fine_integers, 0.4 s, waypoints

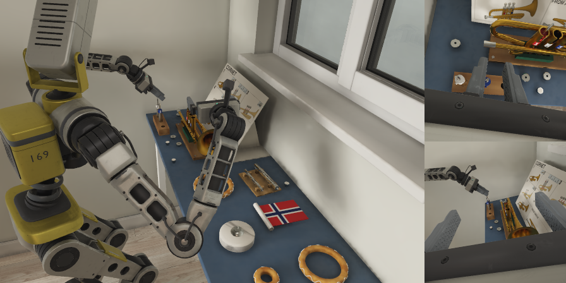R 397 -206 348, 42 91 -7, 91 -42 2, 110. L 520 269 159, 63 -31 -72, -45 -89 0, 24. Base. Camera -200 -924 763, 56 65 -52, 77 -64 2
39742,-20615,34833,-15782,-10343,-14861,11000,51977,26902,15923,26864,-6376,10952,2354,0,0,0

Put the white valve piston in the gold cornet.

39754,-20606,34811,-15791,-10343,-14865,11000,49814,33919,15285,27579,-4588,11325,2354,0,-3,-2
